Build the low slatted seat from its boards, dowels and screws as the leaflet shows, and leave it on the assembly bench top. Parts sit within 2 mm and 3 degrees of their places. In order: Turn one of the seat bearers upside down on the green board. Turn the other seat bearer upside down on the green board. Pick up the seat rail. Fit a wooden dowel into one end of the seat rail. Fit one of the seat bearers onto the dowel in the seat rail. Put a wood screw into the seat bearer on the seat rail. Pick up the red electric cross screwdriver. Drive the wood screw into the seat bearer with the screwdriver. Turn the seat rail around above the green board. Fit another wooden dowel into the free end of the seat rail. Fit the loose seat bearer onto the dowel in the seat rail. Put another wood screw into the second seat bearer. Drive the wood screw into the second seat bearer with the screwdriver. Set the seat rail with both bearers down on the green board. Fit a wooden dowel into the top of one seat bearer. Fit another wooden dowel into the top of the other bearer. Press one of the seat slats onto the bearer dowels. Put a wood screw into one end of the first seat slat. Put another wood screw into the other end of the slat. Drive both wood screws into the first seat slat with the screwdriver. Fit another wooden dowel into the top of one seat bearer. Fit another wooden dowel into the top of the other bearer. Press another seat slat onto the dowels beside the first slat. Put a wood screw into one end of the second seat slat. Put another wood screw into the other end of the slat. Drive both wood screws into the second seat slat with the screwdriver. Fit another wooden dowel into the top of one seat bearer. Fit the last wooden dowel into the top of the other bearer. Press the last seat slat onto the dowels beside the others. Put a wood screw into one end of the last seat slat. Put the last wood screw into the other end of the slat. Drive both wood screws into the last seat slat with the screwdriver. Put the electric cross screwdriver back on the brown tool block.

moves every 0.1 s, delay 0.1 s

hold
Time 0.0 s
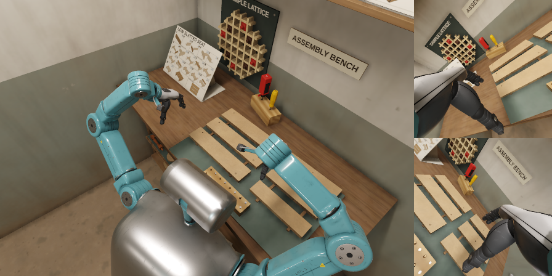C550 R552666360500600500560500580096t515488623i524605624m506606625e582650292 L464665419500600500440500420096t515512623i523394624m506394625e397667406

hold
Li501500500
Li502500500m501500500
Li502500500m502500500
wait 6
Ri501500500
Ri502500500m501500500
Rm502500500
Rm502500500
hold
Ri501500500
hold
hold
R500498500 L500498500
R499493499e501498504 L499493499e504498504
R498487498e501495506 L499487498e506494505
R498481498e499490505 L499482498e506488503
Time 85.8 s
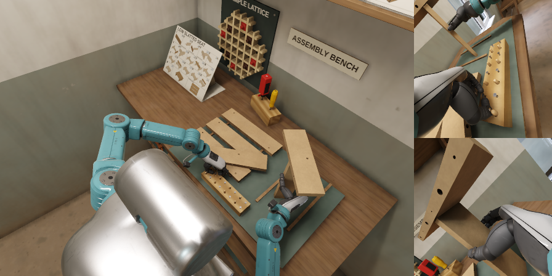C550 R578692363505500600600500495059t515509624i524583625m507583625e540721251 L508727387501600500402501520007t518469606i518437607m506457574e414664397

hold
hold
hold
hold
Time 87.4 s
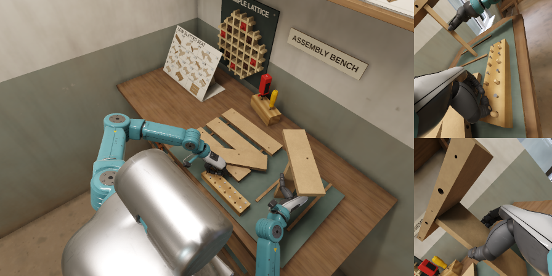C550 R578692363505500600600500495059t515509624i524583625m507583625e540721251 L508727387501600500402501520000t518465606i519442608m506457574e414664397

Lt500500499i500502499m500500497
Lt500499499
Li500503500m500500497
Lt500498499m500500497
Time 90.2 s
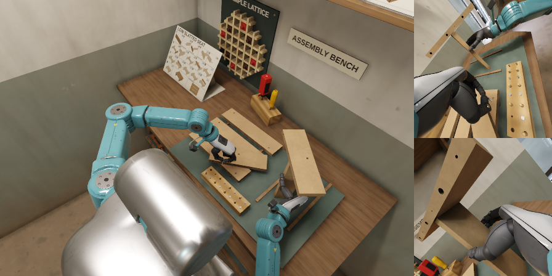C550 R578692363506500600600500494059t515509624i524583625m507583625e540721251 L517697386499600500402499520000t518462606i519447608m506456568e421654400

L539452491499498501500
L541454490e544476498
L542456489500498500500e545474494
L544458488500498500500e548473489
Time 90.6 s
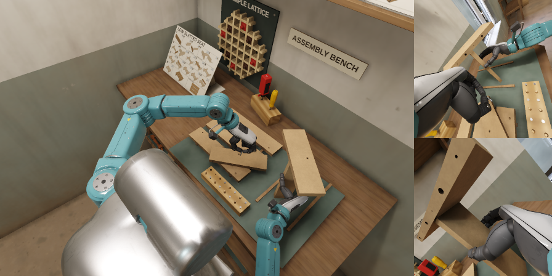C550 R578692363506500600600500494059t515509624i524583625m507583625e540721251 L533677382498600499402498518000t518462606i519447608m506456568e439645401

L546459487499497499500
L547461486499497499500
L548464486500497499500
L549467485501497499500t500498499i501503498
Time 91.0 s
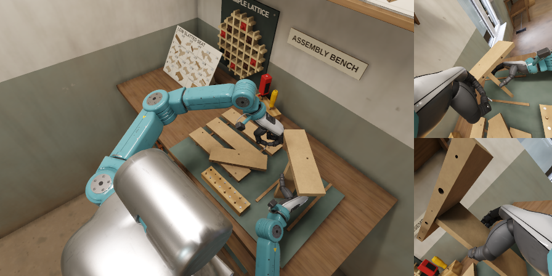C550 R578692363506500600600500494059t515509624i524583625m507583625e540720251 L552660376498600497401499514000t518462606i519447608m506456568e460635394

L550471484501497499500
L548477484501496499500t500497499m500500499
L545486485502496498500m500500498
L539496487502497498500e531488460
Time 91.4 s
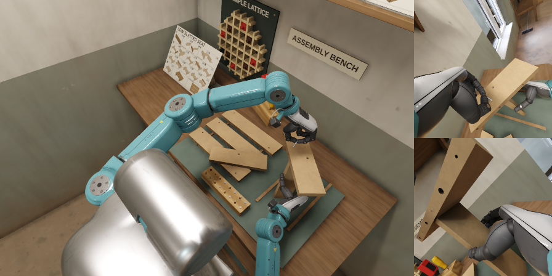C550 R578692363506500600600500494059t515509624i524583625m507583625e540720251 L573649369499600497400499509000t518462606i520447607m506456567e480627379

L530507490502497499500m500500498e523494468
L520513494503497499500e513501482
L510517498
L503514501501500499500t500499500i500502499m500500501
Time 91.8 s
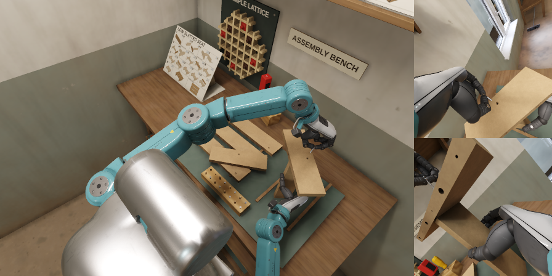C550 R578692363506500600600500494059t515509624i524583625m507583625e540721251 L584652365499600500400499505000t518462606i520447607m506456565e491624366

Lm500500502
L500502501
L500501500m500500502
hold
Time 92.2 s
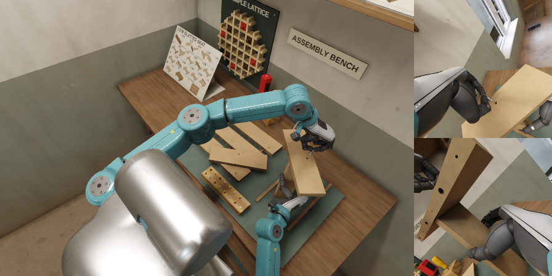C550 R578692363506500600600500494059t515509624i524583625m507583625e540721251 L584654365500600501400500506000t517462606i519447607m506456567e491626367

hold
hold
hold
hold
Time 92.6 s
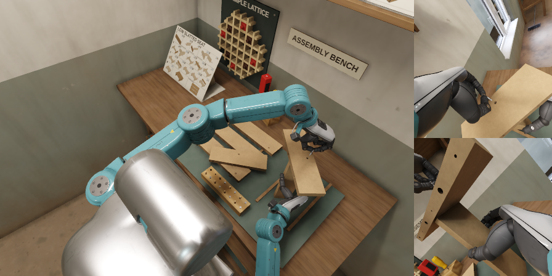C550 R578692363506500600600500494059t515509624i524583625m507583625e540721251 L584655365500600501400500506000t517462606i519447607m506456568e491626367

hold
hold
hold
hold
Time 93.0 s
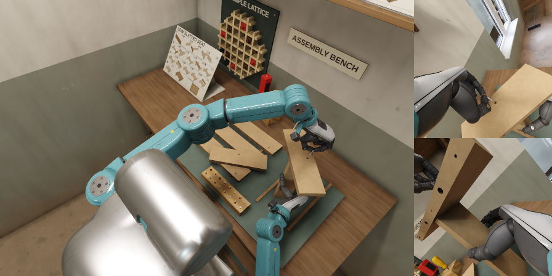C550 R578692363506500600600500494059t515509624i524583625m507583625e540721251 L584655365500600501400500506000t517462606i519447607m506456568e491626367

hold
hold
hold
hold
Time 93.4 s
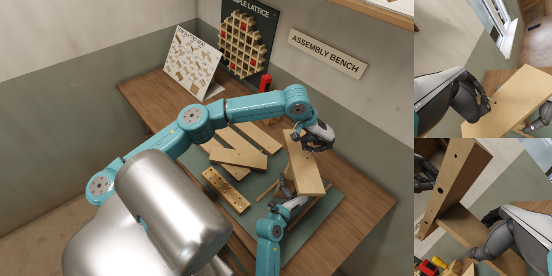C550 R578692363506500600600500494059t515509624i524583625m507583625e540721251 L584655365500600501400500506000t517462606i519447607m506456568e491626367

hold
hold
hold
hold
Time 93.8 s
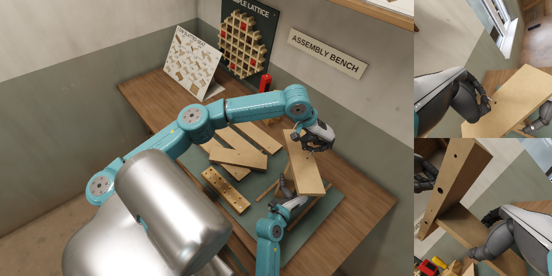C550 R578692363506500600600500494059t515509624i524583625m507583625e540721251 L584655365500600501400500506000t517462606i519447607m506456568e491626367

hold
hold
hold
hold
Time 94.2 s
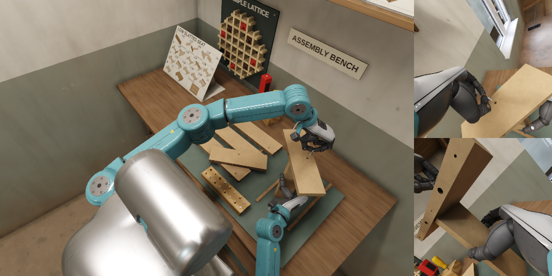C550 R578692363506500600600500494059t515509624i524583625m507583625e540721251 L584655365500600501400500506000t517462606i519447607m506456568e491626367

hold
hold
hold
hold
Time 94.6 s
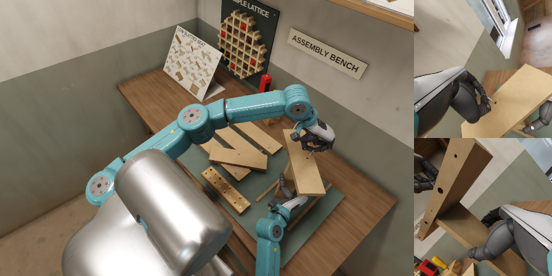C550 R578692363506500600600500494059t515509624i524583625m507583625e540721251 L584655365500600501400500506000t517462606i519447607m506456568e491626367

hold
hold
hold
L500504502499500497500
